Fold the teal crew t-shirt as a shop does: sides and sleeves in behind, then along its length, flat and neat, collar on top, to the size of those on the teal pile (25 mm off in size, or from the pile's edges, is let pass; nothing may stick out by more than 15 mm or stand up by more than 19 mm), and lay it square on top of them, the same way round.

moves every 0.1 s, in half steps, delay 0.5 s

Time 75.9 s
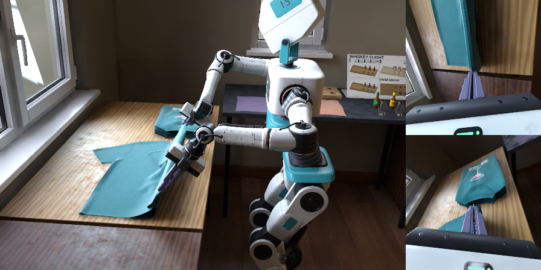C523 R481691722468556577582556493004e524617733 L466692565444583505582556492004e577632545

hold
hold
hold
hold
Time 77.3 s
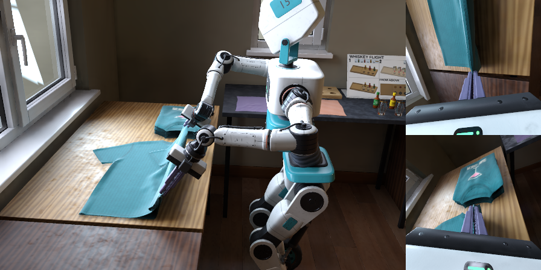C523 R483694722469557576583555492004e524618732 L468694565445584505583555492004e578632545

R531532497498498493500 L531530497499500492500
R531530497498500493500 L534530497498500493500
R534530497498500493500 L534530497499500494500
R534528497498500493500 L534528497499500494500
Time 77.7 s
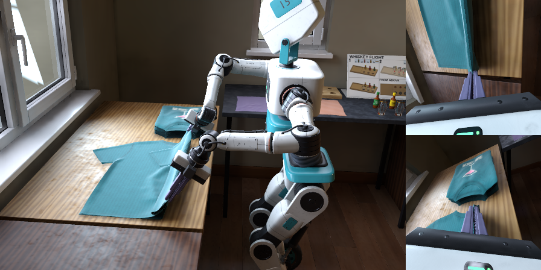C523 R488700721471559576585552492004e524621732 L473701565449586505585551492004e580633545

R534526497497500495500 L534526497498500493500
R534524497497500495500 L532522496499500494500
R531520497497500495500 L532520496501500493500
R528516497497498495500 L531518497
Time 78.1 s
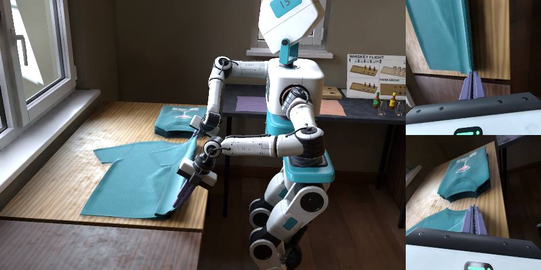C523 R495707721474561575588547492004e523625733 L480708564453588504588547492004e583635544

R525514498497498495500 L525514498498500496500
R521510499498500496500 L520510498498500496500
R511506499 L511506499
R503502500
